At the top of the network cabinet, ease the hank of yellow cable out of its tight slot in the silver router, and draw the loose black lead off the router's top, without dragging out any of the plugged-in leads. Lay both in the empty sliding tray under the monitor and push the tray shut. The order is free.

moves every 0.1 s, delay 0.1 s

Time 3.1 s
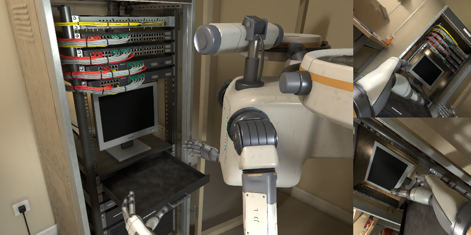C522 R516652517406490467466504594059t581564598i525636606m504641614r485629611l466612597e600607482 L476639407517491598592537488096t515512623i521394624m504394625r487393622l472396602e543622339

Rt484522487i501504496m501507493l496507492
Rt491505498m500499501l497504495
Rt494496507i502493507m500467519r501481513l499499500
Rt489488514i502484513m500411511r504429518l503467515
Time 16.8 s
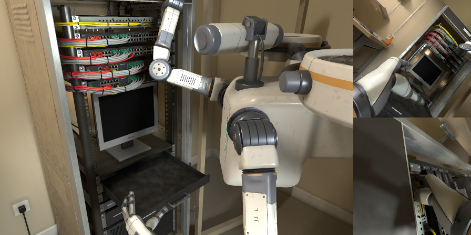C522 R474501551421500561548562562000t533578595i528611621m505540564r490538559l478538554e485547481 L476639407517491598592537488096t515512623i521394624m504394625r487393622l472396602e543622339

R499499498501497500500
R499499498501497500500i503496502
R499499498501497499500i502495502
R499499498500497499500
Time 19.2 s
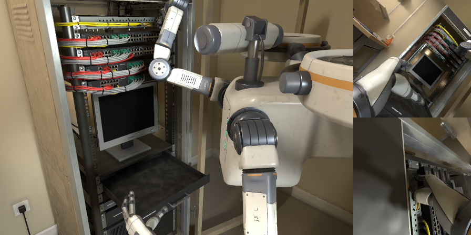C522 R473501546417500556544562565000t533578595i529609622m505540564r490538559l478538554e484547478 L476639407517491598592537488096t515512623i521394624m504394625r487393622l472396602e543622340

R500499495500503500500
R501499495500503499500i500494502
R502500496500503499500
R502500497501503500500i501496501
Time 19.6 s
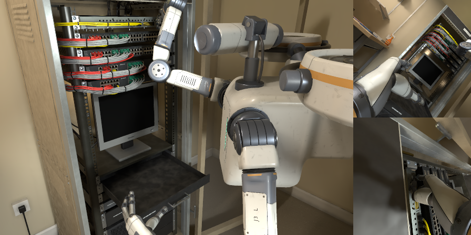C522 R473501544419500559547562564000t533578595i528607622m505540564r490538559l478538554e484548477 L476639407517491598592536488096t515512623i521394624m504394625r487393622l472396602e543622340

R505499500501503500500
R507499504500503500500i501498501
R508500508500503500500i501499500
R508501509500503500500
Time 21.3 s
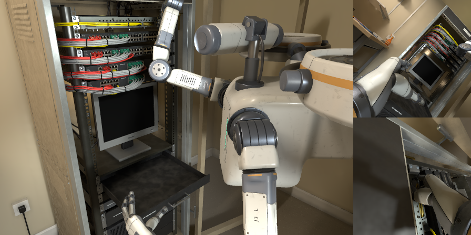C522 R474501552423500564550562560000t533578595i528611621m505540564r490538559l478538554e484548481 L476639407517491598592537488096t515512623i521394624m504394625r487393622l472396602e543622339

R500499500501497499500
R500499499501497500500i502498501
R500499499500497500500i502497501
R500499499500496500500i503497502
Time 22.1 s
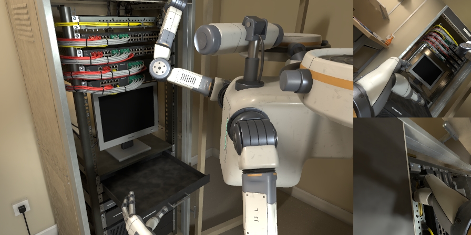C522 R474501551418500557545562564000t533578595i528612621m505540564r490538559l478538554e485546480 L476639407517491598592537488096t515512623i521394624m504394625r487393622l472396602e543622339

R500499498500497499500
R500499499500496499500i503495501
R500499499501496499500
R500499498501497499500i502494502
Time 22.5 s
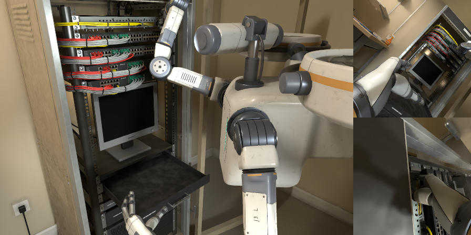C522 R474501550415500553542562566000t533578595i529611621m505540564r490538559l478538554e485545480 L476639407517491598592537488096t515512623i521394624m504394625r487393622l472396602e543622339

R500499498501497500500i502494502
R500499498501497500500
R500499498501497499500i502494502
R499498497500497499500
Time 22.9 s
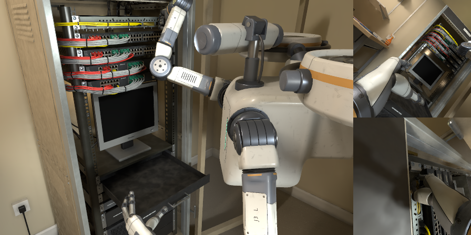C522 R474501549413500550539562568000t533578595i529610621m505540564r490538559l478538554e485545480 L476639407517491598592537488096t515512623i521394624m504394625r487393622l472396602e543622339

R500498497500497499500
R500499497501497499500
R500499498501497499500
R500499498501497499500
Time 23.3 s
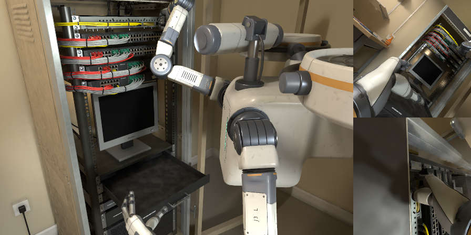C522 R474501548411500545536562570000t533578595i529610621m505540564r490538559l478538554e485544480 L476639407517491598592537488096t515512623i521394624m504394625r487393622l472396602e543622339

R500499497501497499500
R500499497501497500500
R500498497501497500500
R501499497501497499500i502494503
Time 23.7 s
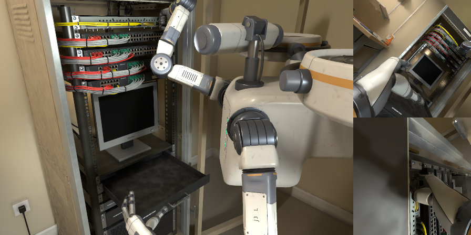C522 R474501548409500542533562571000t533578595i529610621m505540564r490538559l478538554e486543480 L476639407517491598592537488096t515512623i521394624m504394625r487393622l472396602e543622339

R501499497501497499500
R501498497501497499500
R501498497501497499500i501493502
R501499496501497500500
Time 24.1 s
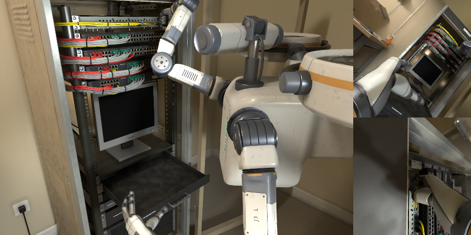C522 R475501547408500538530562573000t533578595i529611621m505540564r490538559l478538554e486542480 L476639407517491598592537488096t515512623i521394624m504394625r487393622l472396602e543622339

R501499496501497500500
R501499496501496499500
R501499497
R501499497500497499500e501499504
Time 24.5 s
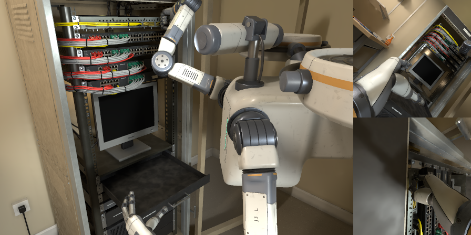C522 R475501545406500534526562574000t533578595i529609622m505540564r490538559l478538554e487540479 L476639407517491598592537488096t515512623i521394624m504394625r487393622l472396602e543622339

R502499496500497500500
R503499496501497500500
R503499495501497500500
R503499494501497500500i501496501
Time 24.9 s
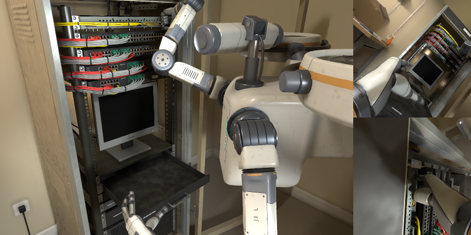C522 R476501544405500530523562575000t533578595i529609622m505540564r490538559l478538554e487540480 L476639407517491598592537488096t515512623i521394624m504394625r487393622l472396602e543622340

R504499492501497499500
R504499492500498499500
R503500491500499500500
R502500491500499500500i501497501
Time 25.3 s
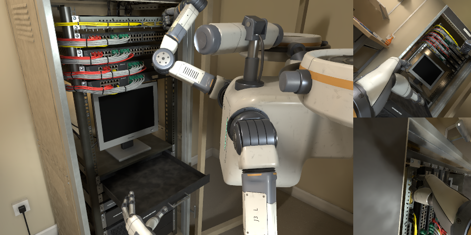C522 R478501540404500526521562576000t533578595i530607622m505540564r490538559l478538554e487539479 L476639407517491598592537488096t515512623i521394624m504394625r487393622l472396602e543622340

R501501492
R500500491i499501500
R499500491
R497500491500501500500i498502500
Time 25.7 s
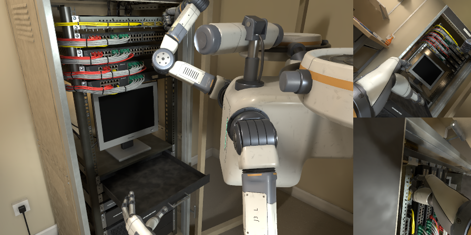C522 R478501536403500525520561576000t533578595i530607622m505540564r490538559l478538554e487539477 L476639407517491598592537488096t515512623i521394624m504394625r487393622l472396602e543622340

R496500492500502500500
R495500492500502500500i499501499
R494500493500502500500
R495500494500503500500
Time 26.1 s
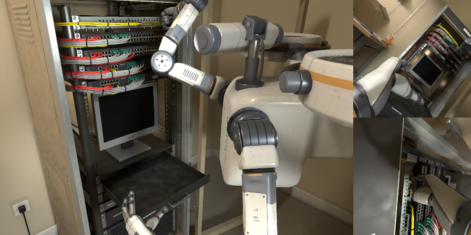C522 R476501533404500528523561576000t533578595i529610621m505540564r490538559l478538554e486541474 L476639407517491598592537488096t515512623i521394624m504394625r487393622l472396602e543622340

R501500495500504500500
R509500495500504500500
R516500496
R520500498500501500500e503492499
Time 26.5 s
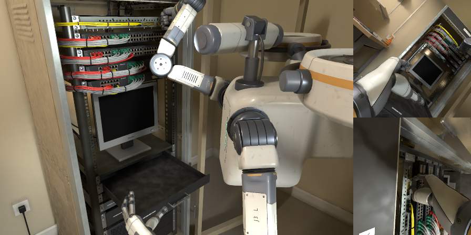C522 R478501531406500533526561575000t533578595i529610621m505540564r490538559l478538554e486541474 L476639407517491598592537488096t515512623i521394624m504394625r487393622l472396602e543622340

R520501501e504490497
R518500501e504490497
R511500501e503493498
R504500500
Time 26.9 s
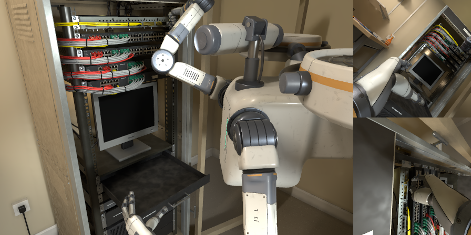C522 R486501531406500534527561574000t533578595i529609621m505540564r490538559l478538554e487537473 L476639407517491598592537488096t515512623i521394624m504394625r487393622l472396602e543622339

hold
hold
Rt500498502
Rt499485515i496499501m500500502
Rt493453531i492496503m500501505r500500502l501500501
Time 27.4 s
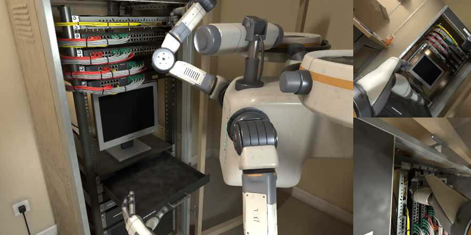C522 R487501531406500534527561574000t533577596i528609621m505540564r490538559l478538554e487537472 L476639407517491598592537488096t515512623i521394624m504394625r487393622l472396602e543622339

Rt487431528i489496503m501502507r500501505l501501503
Rt486430512i491495502l501500503
Rt489459499i495499500m500502505l500501504
Rt494477495i498500500r500501502
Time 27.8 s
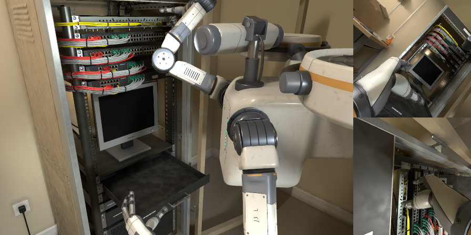C522 R487501531406500534527561574060t518498626i516605624m506542572r490539564l479538558e487537472 L476639407517491598592537488096t515512623i521394624m504394625r487393622l472396602e543622339

hold
Rm500501501
Rr500501501
R500500501501501499500t499516501i499489502r500501501
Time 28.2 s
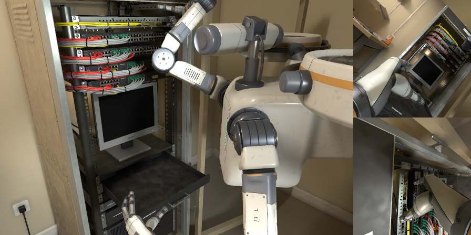C522 R487501531406500534527561574071t516488623i515606624m506544574r490540565l478539559e487537472 L476639407517491598592537488096t515512623i521394624m504394625r487393622l472396602e543622339

R500501502504502497500
R501501503506503495500t500514501i500487501
R501501503507503495500t500511500i500490500
R501502504508503495500t500513500i500490500
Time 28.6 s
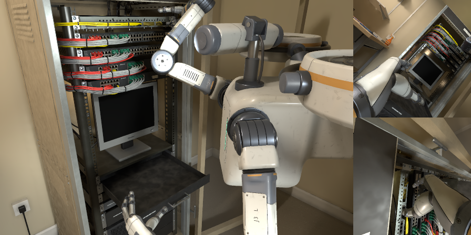C522 R487501532407503537533554578044t515507625i515589626m506544574r490540566l478539559e486540474 L476639407517491598592537488096t515512623i521394624m504394625r487393622l472396602e543622339

R501502504509503494500t500512500i500490500
R501501504509503494500t500510500i500490500
R501502504508503494500t500509500i500490500
R501502504508504494500t500508500i500487500
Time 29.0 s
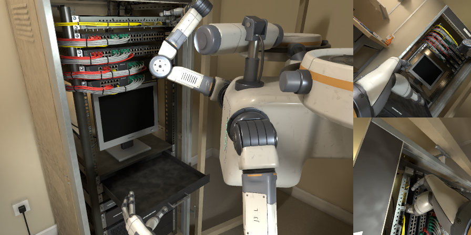C522 R488502534409506542541540582024t515521625i515577626m506544574r490540566l478539559e485544475 L476639407517491598592537488096t515512623i521394624m504394625r487393622l472396602e543622339

R500502504508504494500t500502499i501493499
R500502503508503494500t501517495i502481495m500500498r500500498l501500498
R501502503508503494500t501505499i501493499m501500500r500499500l501500500
R501502504508504494500t501516496i502483495m500500498r500500499l501500499
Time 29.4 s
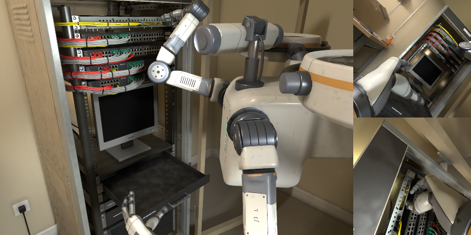C522 R488503536412508547548526584003t516534622i516560623m506544573r490540565l479539558e483550477 L476639407517491598592537488096t515512623i521394624m504394625r487393622l472396602e543622339

R501502504508504494500t500493502i499506502m500500501r500500501l500500501
R501502504508503494500t499493502
R500502504508503494500
R500502504507503494500i499504501
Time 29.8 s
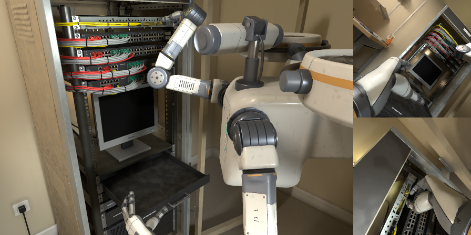C522 R488504538416510553554511584010t515529624i516565625m506544574r490540566l479539559e483556480 L476639407517491598592537488096t515512623i521394624m504394625r487393622l472396602e543622339

R500501504506502495500
R500501503505502495500
R500501503505502496500
R499501503504501496500
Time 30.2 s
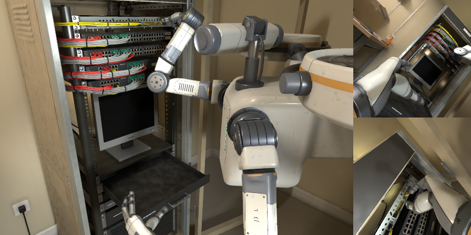C522 R489504540418511557557499582012t515527624i515566625m506544574r490540566l479539559e483560482 L476639407517491598592537488096t515512623i521394624m504394625r487393622l472396602e543622339

R499501503504501496500
R499501503504502496500
R499501503503502496500
R499501503503501496500
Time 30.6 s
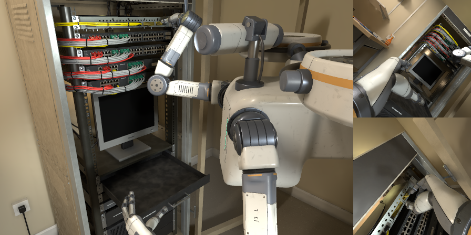C522 R488505541421513559558491581012t515527624i515566625m506544574r490540566l479539559e483562484 L476639407517491598592537488096t515512623i521394624m504394625r487393622l472396602e543622339

R499501503504501496500
R499501503504501496500
R499501503504501496500
R499501503503501496500
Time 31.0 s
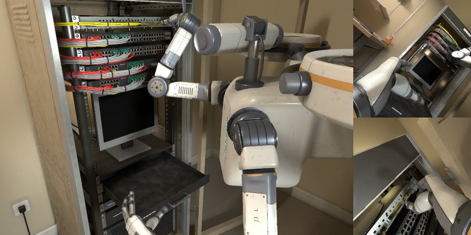C522 R488505543422514561559482579012t515527624i515566625m506544574r490540566l479539559e483565485 L476639407517491598592537488096t515512623i521394624m504394625r487393622l472396602e543622339

R499501503503501496500
R499501503504501496500
R499501503504502496500
R499501503504502496500
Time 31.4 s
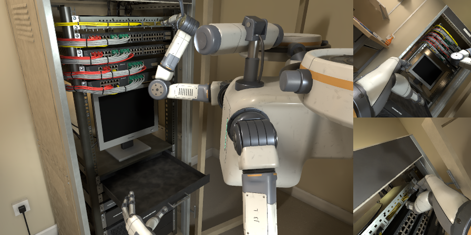C522 R487506544425516564559474576012t515527624i515566625m506544574r490540566l479539559e484568487 L476639407517491598592537488096t515512623i521394624m504394625r487393622l472396602e543622339

R499501503504501496500
R499501503503501496500
R499501503503501496500
R499500502503501497500
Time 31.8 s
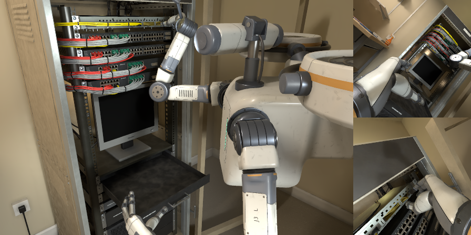C522 R487506545426517565559468574012t515527624i515566625m506544574r490540566l479539559e484570489 L476639407517491598592537488096t515512623i521394624m504394625r487393622l472396602e543622339

hold
hold
hold
R497501503499501501500
R493502506498502501500
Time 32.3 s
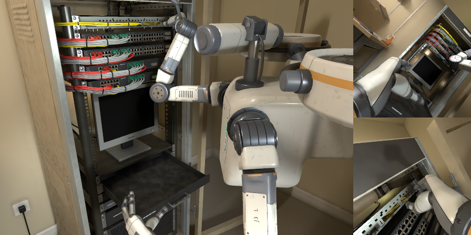C522 R487506546427517566559466573012t515527624i515566625m506544574r490540566l479539559e484571489 L476639407517491598592537488096t515512623i521394624m504394625r487393622l472396602e543622339

R491502507498502501500
R492501507498503501500
R493501506498503502500
R493501506498502502500t500505500i500495500
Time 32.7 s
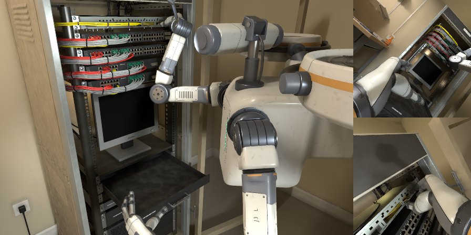C522 R483507549429518568562470572012t515527624i515566625m506544574r490540566l479539559e485572489 L476639407517491598592537488096t515512623i521394624m504394625r487393622l472396602e543622339

R494501505
R497501503t500505500i500494500
Rt500504500i501494500
R499500501t500504500i501494500
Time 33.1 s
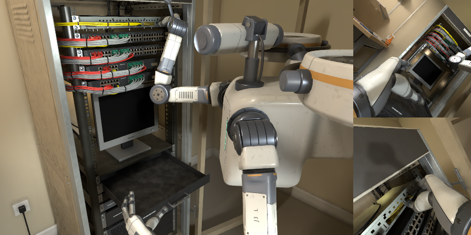C522 R482507550430518569563472572003t515533624i516559626m506544574r490540566l479539559e485573489 L476639407517491598592537488096t515512623i521394624m504394625r487393622l472396602e543622339

Rt500504500i501494500
R500500500t500504500i501494500
Rt500504500i501495499
Rt500504500i501494498
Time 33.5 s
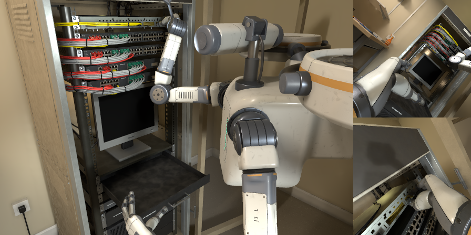C522 R481507551430518569563472572000t515538624i517553626m506544574r490540566l479539559e485573489 L476639407517491598592537488096t515512623i521394624m504394625r487393622l472396602e543622339

Rt500504500i501495499
Rt500505500i500497499
Rt500506499
Rt500507499i500496499
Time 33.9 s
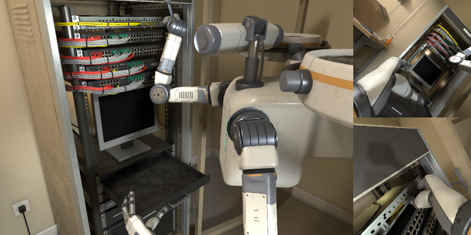C522 R481507551430518569563472572000t515540625i517551625m506544574r490540566l479539559e485573489 L476639407517491598592537488096t515512623i521394624m504394625r487393622l472396602e543622339

Ri500499500
Rt501512496i502490496m500500499r500500499l500500499
Rt502523490i504478490m500500497r500500497l501500497
Rt504530485i506471485
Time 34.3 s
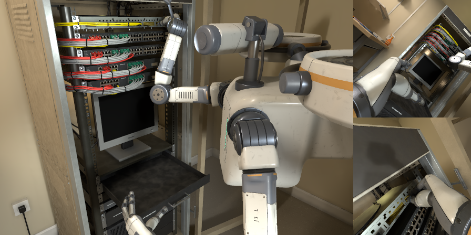C522 R481507551430518569563472572000t515542625i517552626m506544573r490540565l478539559e485573489 L476639407517491598592537488096t515512623i521394624m504394625r487393622l472396602e543622339

Rm500500497r500500497l501501497
R503500499m500500497r500500497
R507500497m500500497l500500498
R509499496m500500497r500500497l500500498
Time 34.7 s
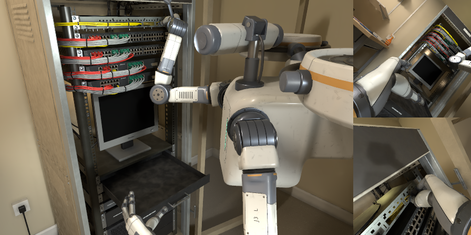C522 R482507550430517569563472572000t514543625i517551626m506544569r490540561l479540555e485572489 L476639407517491598592537488096t515512623i521394624m504394625r487393622l472396602e543622339

R509499496m500500497l500500498
R511499496499501501500m500500497r500501497l500501498
R513499496m500500497l500501498
R514498495499500501500
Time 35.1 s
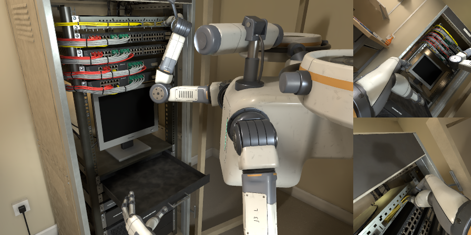C522 R487507549430518569564473572000t514543625i517551626m506544565r490540558l479540553e484570489 L476639407517491598592536488096t515512623i521394624m504394625r487393622l472396602e543622339

R515498495499501501500m500501498r500501499l500501499
R517499494498501502500
R519498493498501502500r499501499
R520498492498501501500r499501499e501488504
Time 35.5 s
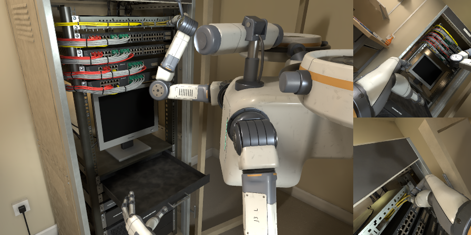C522 R494506546430517569565476572000t514543625i517551626m506545563r490542557l478541551e484566489 L476639407517491598592536488096t515512623i521394624m504394625r487393622l472396602e543622339

R521498492499502501500
R521498492499502502500r500501499
R522497491499502502500
R523497491498502502500
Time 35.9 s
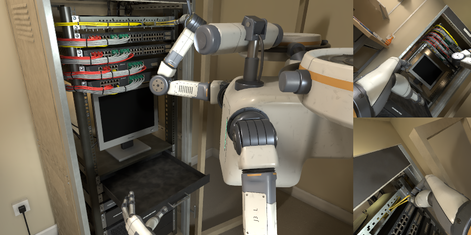C522 R502506543432517571567478571000t514543625i517551626m506545563r490542556l478542551e485561490 L476639407517491598592536488096t515512623i521394624m504394625r487393622l472396602e543622340

R521498492
R520498492499501501500e500483494
R521497492499502501500e499481488
R521497491499502502500e500482491
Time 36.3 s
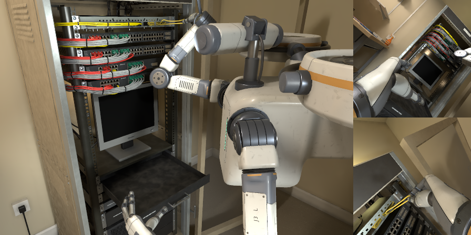C522 R511505540433518572569481570000t515543625i517551626m506545563r490543556l478542551e485553488 L476639407517491598592536488096t515512623i521394624m504394625r487393622l472396602e543622339

R520498492499502502500
R518499494499502501500
R517498494499502501500
R516498494
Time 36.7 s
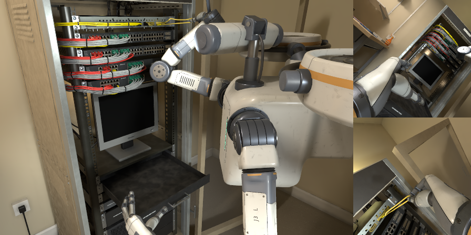C522 R519504537434517573571484568000t515542625i517551625m506545563r490543556l478542551e486547488 L476639407517491598592536488096t515512623i521394624m504394625r487393622l472396602e543622340

R518497493499502501500
R521497492
R521497491499502501500
R517498494
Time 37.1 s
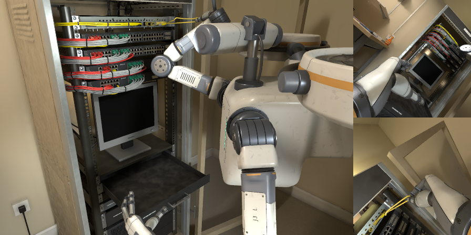C522 R526503534435518574573486567000t515542625i517550625m506545563r490543556l478542551e488542488 L476639407517491598592537488096t515512623i521394624m504394625r487393622l472396602e543622340

R514499495
R510499496500501501500
hold
hold
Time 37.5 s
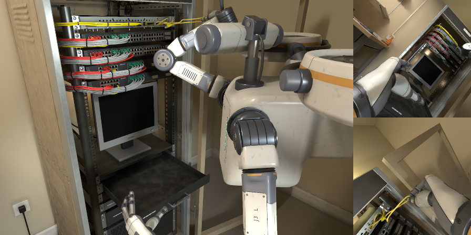C522 R530503533436517575574487566000t515542625i517550625m506545563r490543556l478542551e489538487 L476639407517491598592537488096t515512623i521394624m504394625r487393622l472396602e543622340

hold
hold
hold
hold
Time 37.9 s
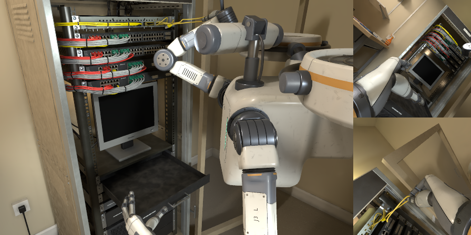C522 R530503533436517575574487566000t515542625i517550625m506545563r490543556l478542551e489538488 L476639407517491598592537488096t515512623i521394624m504394625r487393622l472396602e543622340

R492507498499501498500
R484516495498502496500
R475523493497503495500
R471527493496503494500
